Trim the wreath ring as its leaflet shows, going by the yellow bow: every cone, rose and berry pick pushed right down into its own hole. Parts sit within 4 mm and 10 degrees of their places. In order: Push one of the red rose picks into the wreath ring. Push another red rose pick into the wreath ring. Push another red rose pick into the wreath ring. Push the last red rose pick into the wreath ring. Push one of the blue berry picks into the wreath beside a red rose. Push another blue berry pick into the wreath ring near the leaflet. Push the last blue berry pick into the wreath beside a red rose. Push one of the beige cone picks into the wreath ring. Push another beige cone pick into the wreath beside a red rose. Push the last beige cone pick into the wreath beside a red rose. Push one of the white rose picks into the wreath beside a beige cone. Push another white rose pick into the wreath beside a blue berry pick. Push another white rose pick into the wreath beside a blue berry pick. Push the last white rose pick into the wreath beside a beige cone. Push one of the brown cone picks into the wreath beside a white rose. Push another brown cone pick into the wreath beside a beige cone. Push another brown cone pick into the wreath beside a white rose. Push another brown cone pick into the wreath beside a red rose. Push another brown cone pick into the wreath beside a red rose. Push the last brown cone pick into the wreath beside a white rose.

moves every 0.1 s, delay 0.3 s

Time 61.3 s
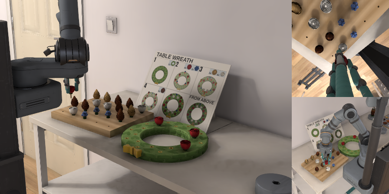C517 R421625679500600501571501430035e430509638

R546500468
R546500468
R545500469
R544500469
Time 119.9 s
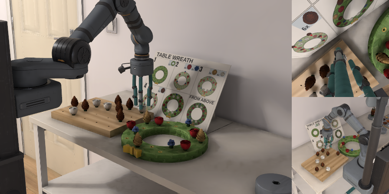C517 R497645684500600500580500440049e473530648

hold
R500500500
hold
hold
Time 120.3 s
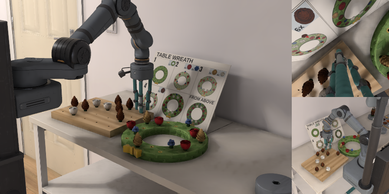C517 R497648684500600500580500440036e474533649

R500500500500500500495
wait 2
R500491500
R500480500
R500470498
R500463495
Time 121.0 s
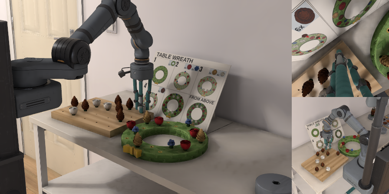C517 R497648684500600500580500440035e474533649

R502460485
R503464472
R504476459
R505489451
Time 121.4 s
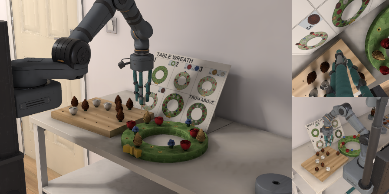C517 R497636683500600501580500440035e471526645

R505497449
R505499448
R505500448
R505500448
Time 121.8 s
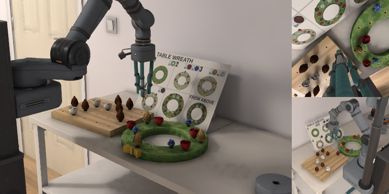C517 R499625667501600501580500440035e469516630

R505500448
R505500448
R504500448
R505500449
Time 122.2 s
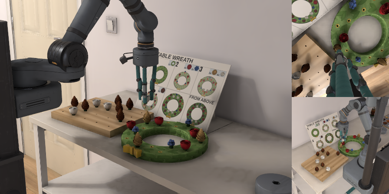C517 R502625645500600501580500440035e468512615

R505500448
R505500449
R505501450e498503468
R505502452e498503470
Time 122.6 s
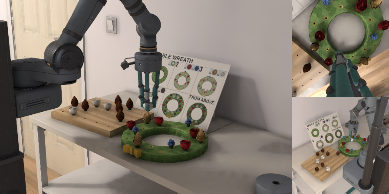C517 R504625622500600501580500441035e468510600

R503504462
R502505473
R501503487
hold
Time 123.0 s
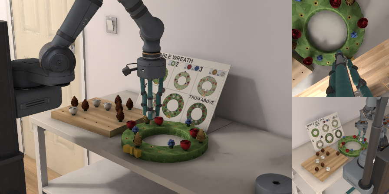C517 R507625603500600500580500440035e467510587

hold
hold
hold
R501509501
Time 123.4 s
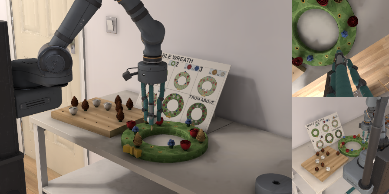C517 R507627593500600500580500440035e467510583

R501519501
R501526500
R501528500
R500526500
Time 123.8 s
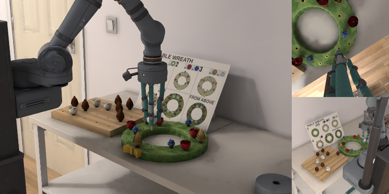C517 R507627593500600500580500440035e469511583

R500522500
R500517500
R500514500
R500513500
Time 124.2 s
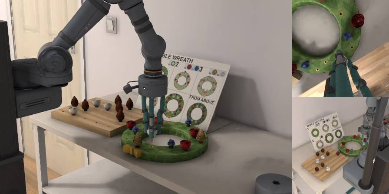C517 R508640593500600500580500440035e476517585

R500512500
R500507500
hold
hold
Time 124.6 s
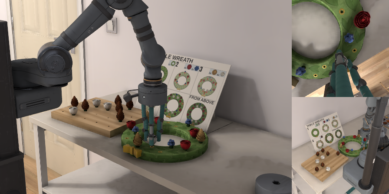C517 R508647593500600500580500440035e480521586

R500502500500500501514
R500501500
hold
hold
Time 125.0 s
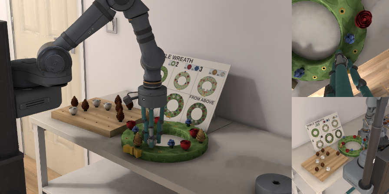C517 R508648593500600500580500440035e481522586

hold
hold
hold
hold
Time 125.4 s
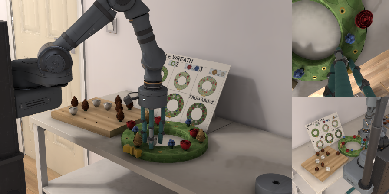C517 R508648593500600500580500440049e481522586

R500488500
R499475501
R496465507
R493461515
R487470530
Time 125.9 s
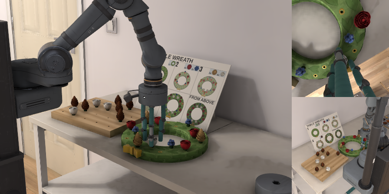C517 R508646593500600500580500440049e480521586

R481484542
R478494547
R477498548
R477500548
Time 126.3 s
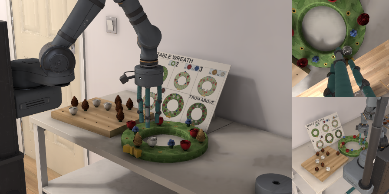C517 R503631602500600500580500440049e470511588

R477500549
R477500549e491501528
R477500549e490502527
R477500547
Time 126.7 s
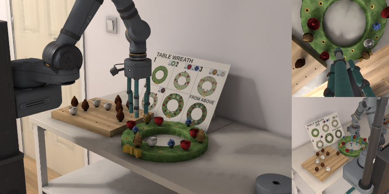C517 R493630623500600500580500440049e465509601

R478500547
R478500548
R478500548
R478500548
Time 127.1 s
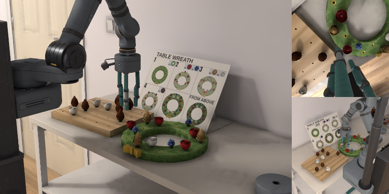C517 R483630644500600499580500440049e461510614

R478500548
R477500548
R478500548
R479503546
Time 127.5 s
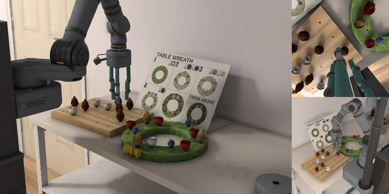C517 R473630665500600499580500440049e457511628

R480506544
R485511533
R490513521
R496509509
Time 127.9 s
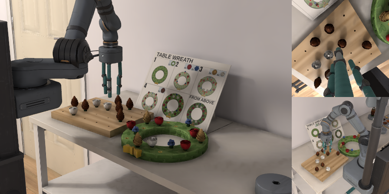C517 R464630683500600499580500440049e452515643

R499503502
hold
hold
R500508499
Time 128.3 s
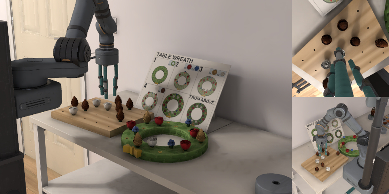C517 R459635693500600499580500440049e450519653

R499517498
R499522498
R500523499e503515507
R500521500
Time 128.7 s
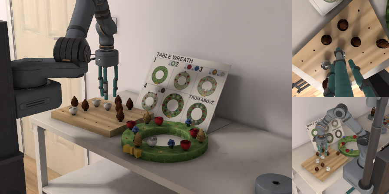C517 R459636693500600500580500440049e450520653

R500516500501500500481
R500509501
R500504500
hold
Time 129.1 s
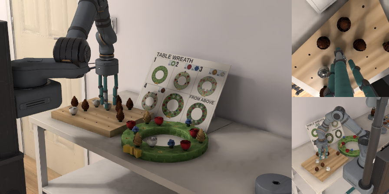C517 R459647692499600500580500440049e451526657

hold
hold
hold
R500500500500500499494
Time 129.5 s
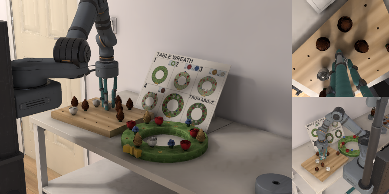C517 R459648692500600500580501440035e452527658

hold
hold
R500490500
R501479500
R502467499
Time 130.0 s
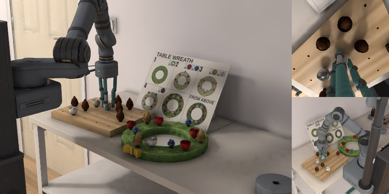C517 R459648692500600500580500440035e451527658

R504460496
R514460489
R526465481
R537478473
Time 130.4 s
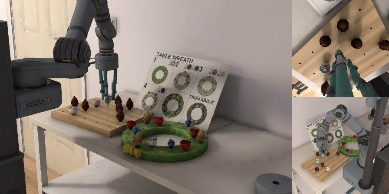C517 R460638692500600501580500440035e450522654

R542491469
R543498468
R544500468499500500500
R544501467
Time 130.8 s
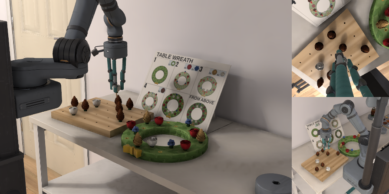C517 R472625683500600501580501441035e454514642

R544501467
R544500468
R544500468
R543500469
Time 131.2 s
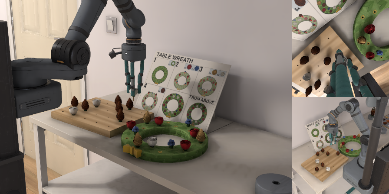C517 R491625669499600500580501441035e464514633

R544500468
R544500468
R544500468e523514481
R543501468
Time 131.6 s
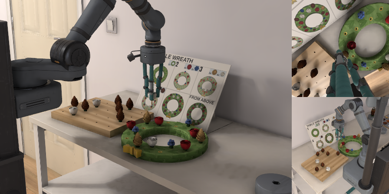C517 R510625656499600500580501441035e473516625

R544502467
R542505470
R539510472
R528516480
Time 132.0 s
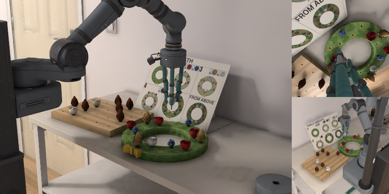C517 R530625642499600500580501441035e484522617

R516519489
R507512497
R501504500
hold
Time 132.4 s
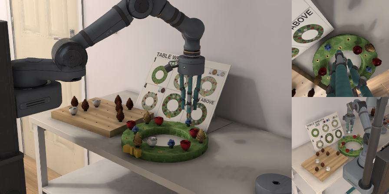C517 R544630631499600501580501440035e494531612

hold
R499509501
R499519501
R499524501
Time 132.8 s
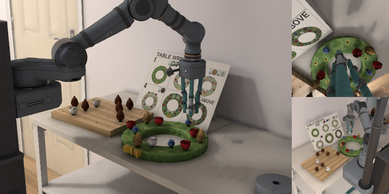C517 R545633631500600500580500441035e495533612

R499523500
R500519500
R500515500
R500513500
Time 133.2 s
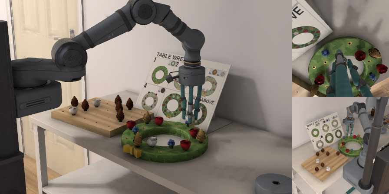C517 R545641631500600500580500441035e497536613

R500513500
R500508500
hold
hold
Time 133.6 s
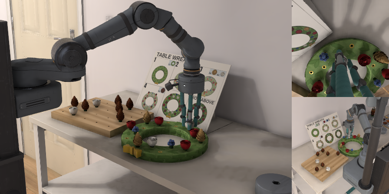C517 R545647631500600500580500441035e499540614

R500502500500500501514
R500501500
R501500500
hold
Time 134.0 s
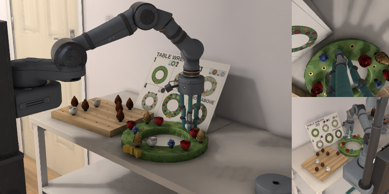C517 R545648631500600500580500441035e499541614

hold
hold
hold
hold
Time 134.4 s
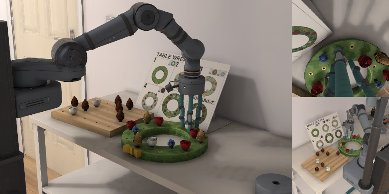C517 R545648631499600500580501441049e500541614

R500488500
R499475501
R493464505
R485461510
R474470520499499500500
R463484528
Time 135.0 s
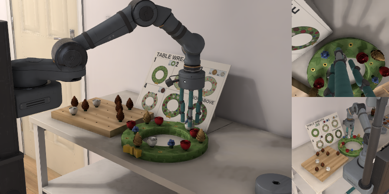C517 R544641631500600501580501440049e498538613

R458494532500498501500e475483513
R458498532500497501500e477488514
R458500531500497501500e478489516
R457500532500497501500e479490518
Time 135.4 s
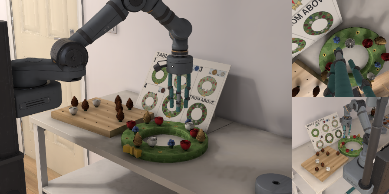C517 R532630641501600500581500441049e489526616

R457500532500497501500
R457500532500497501500
R457500532500497501500
R458500532500497501500
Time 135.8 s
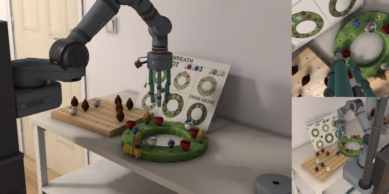C517 R513630654500600500584500445049e478521623

R458500532500497500500
R458500531500497500500
R458500531501497501500
R457500532501497501500
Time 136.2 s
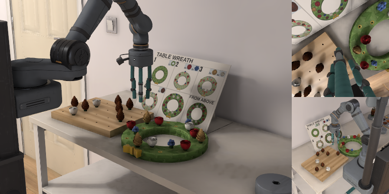C517 R497630666500600500586500449049e469517632

R457500532500497501500
R458500532500497501500
R458500532500497500500e478504520
R458500531500497500500
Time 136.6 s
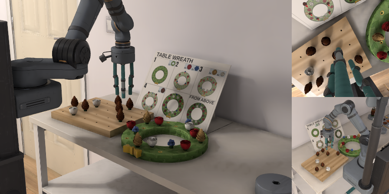C517 R478630680500600500588500452049e459516641

R458502531501497501500
R461506529501497501500
R471511522500497500500
R483513514
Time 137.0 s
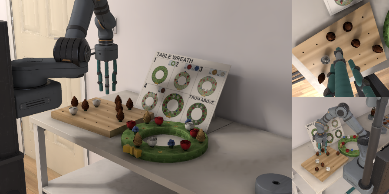C517 R457630695500600500590500457049e449517650

R492509506
hold
hold
hold
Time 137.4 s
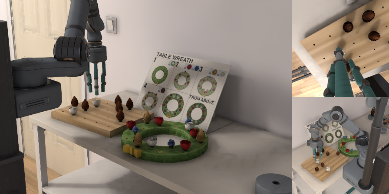C517 R445635703501600499591499460049e442521660

R501509500
R501517500
R500522499
R500523499
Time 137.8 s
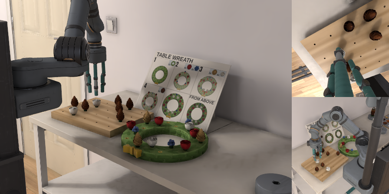C517 R445635704500600500591500460049e442521660

R500521499
R500516500501499501481
R500509501
R500503500500500500500
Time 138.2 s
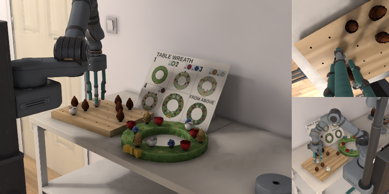C517 R445644703500600500591500460049e442526664

hold
R499500500
hold
hold
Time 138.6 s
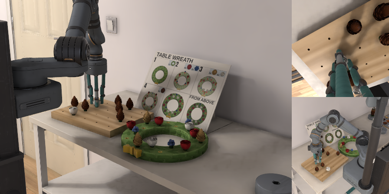C517 R445648703500600500592500460036e443529666

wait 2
R500491500
R501480500
R502467499
R505460496
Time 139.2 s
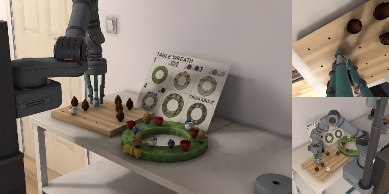C517 R445648703500600500592500460035e443529666

R515460489
R526465481
R537478474
R543491469
